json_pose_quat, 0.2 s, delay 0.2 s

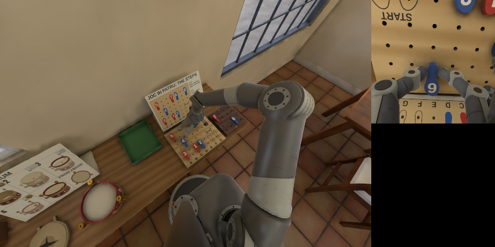R 264 522 864, -2 0 -100, -100 -5 2, 18, tips 0 -22 176, 30 107 170, 0 19 178, -30 107 170. Base. Head 56 62. Camera -24 210 1686, 26 38 -89, 83 -56 0
{"arm": {"position": [0.264, 0.522, 0.864], "rotation": [0.007, 0.724, -0.690, -0.007], "gripper": 0.018, "thumb": [0.000, -0.022, 0.176], "index": [0.030, 0.107, 0.170], "middle": [0.000, 0.019, 0.178], "ring": [-0.030, 0.107, 0.170]}, "base": [0.000, 0.000, 0.000], "head": [0.978, 1.090]}

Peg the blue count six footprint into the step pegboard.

{"arm": {"position": [0.264, 0.524, 0.857], "rotation": [0.008, 0.721, -0.693, -0.007], "gripper": 0.002, "thumb": [0.000, -0.019, 0.175], "index": [0.030, 0.110, 0.168], "middle": [0.000, 0.013, 0.177], "ring": [-0.030, 0.110, 0.168]}, "head": [0.976, 1.089]}
